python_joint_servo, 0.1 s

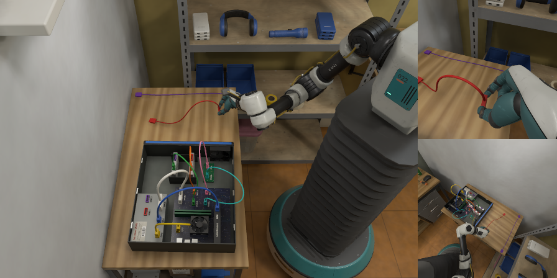R joints -3 24 108 -24 -108 133, 341 -488 165, 40 -33 -86, -63 -77 0, 8, tips 15 31 124, 15 64 125, 7 45 63, -10 43 56, -22 42 50. Torso joints 445. Base. Camera 941 210 1215, -36 -47 -81, -79 62 0
arm.servo_j([-0.048, 0.422, 1.887, -0.416, -1.891, 2.327])
arm.gripper.move(0.008)
arm.move_thumb(0.015, 0.031, 0.124)
arm.move_index(0.015, 0.064, 0.125)
arm.move_middle(0.007, 0.045, 0.063)
arm.move_ring(-0.010, 0.043, 0.056)
arm.move_little(-0.022, 0.042, 0.050)
torso.move(0.445)
base.move(0.000, 0.000, 0.000)

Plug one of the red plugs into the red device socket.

arm.servo_j([0.071, 0.350, 1.758, -0.516, -1.816, 2.302])
arm.gripper.move(0.000)
arm.move_thumb(0.017, 0.051, 0.117)
arm.move_index(0.018, 0.044, 0.119)
arm.move_ring(-0.011, 0.042, 0.056)
